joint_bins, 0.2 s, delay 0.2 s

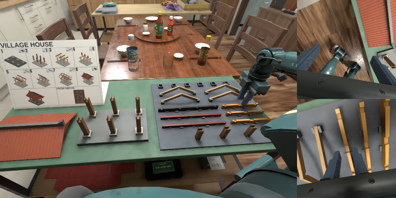R joints 81 92 -96 79 -87 76 -82, 338 -626 58, 0 1 -100, -93 37 0, 25. L joints 129 63 -112 107 -70 98 -103, 410 312 278, 1 1 -100, 58 -82 0, 110. Torso joints 315. Base. Head -26 43. Camera 104 -36 498, 66 -32 -68, -44 -90 0

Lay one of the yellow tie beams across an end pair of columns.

123 126 124 126 130 119 128 59 128 128 128 128 128 128 128 255 128 128 128 128 128 128
